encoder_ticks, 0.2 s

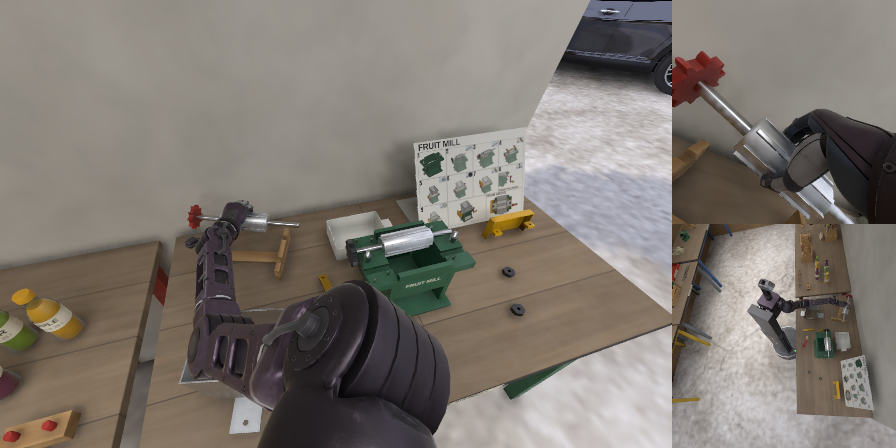R joints 42 5 65 62 -85 -25 54, 497 -597 125, 14 -55 -82, 18 -80 57, 44, tips 15 8 105, 18 65 105, 4 64 106, -11 66 102, -23 64 92. Torso joints 759. Base. Head -76 44. Camera 73 -85 684, 18 -70 -69, -97 -25 0
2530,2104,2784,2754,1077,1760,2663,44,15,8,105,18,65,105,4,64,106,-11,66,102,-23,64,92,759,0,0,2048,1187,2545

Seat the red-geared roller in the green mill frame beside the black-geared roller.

2585,2068,2803,2876,1220,1736,2421,29,13,41,97,17,51,102,4,54,103,-10,64,102,-22,62,92,760,0,0,2048,1187,2545
